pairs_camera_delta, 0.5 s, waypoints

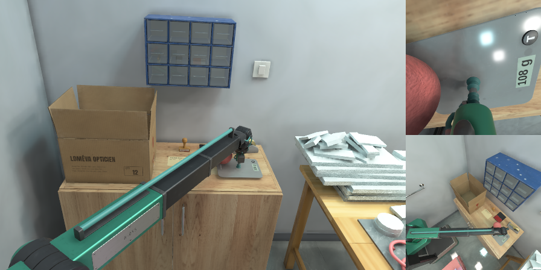R 180 165 1466, -6 88 46, 100 3 7, 40. Camera 825, 6 -89 -46

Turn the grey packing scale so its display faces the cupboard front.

position x=+0 y=+1 z=+1 rotation rx=+0.4 ry=+0.2 rz=-0.2 grip=-40
